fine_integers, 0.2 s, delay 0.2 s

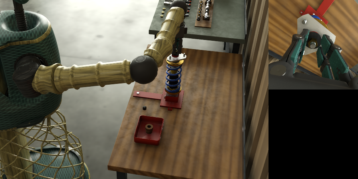R 794 3 342, 0 0 -100, 2 100 0, 29. Base. Camera 279 -1698 1490, 13 77 -63, 98 -17 0
79358,255,34167,-337,-31388,71,2901,0,0,0

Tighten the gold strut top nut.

79351,261,34129,-205,-31387,64,5,12,0,-1
